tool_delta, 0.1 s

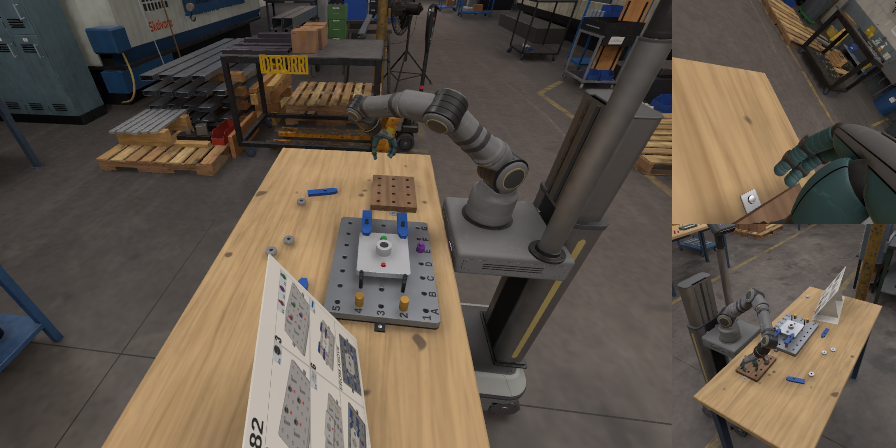R 164 536 1094, 0 100 0, 94 0 34, 43, tips 13 11 104, 18 67 105, 4 68 106. Base. Camera 633, -1 61 79, 100 1 0

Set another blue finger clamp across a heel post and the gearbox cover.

R497460507500500475501t500500500i500500500m500500500 B500500500
